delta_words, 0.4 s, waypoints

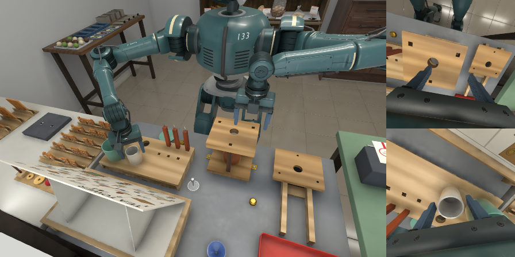R -289 602 505, 0 100 1, -94 0 -35, 71. L 162 468 497, -1 100 -1, 94 0 -33, 87. Base. Camera 1418, -5 69 72, 100 7 0

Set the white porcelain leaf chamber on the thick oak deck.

R down 6 tipaway 0 close 29 L right 25 up 20 near 10 ccw 20 B500500500
